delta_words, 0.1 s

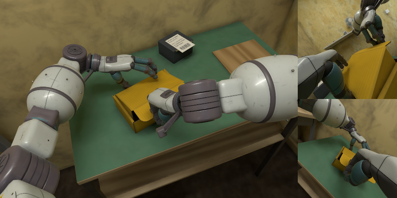R -17 597 403, -3 100 6, -52 -7 85, 0, tips 21 50 153, 30 65 155, 6 59 150. L -91 618 604, 55 84 4, -84 55 -5, 99, tips 15 4 152, 30 -115 155, 6 -116 155. Base. Camera 710, -8 77 64, 99 10 0

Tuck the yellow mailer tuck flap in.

R left 8 down 19 away 13 tipaway 4 tipleft 3t500504499i500498499m499508503 L right 1 down 1 tipnear 1 tipright 1 close 16t512492502i500500500m500500500 B500500500
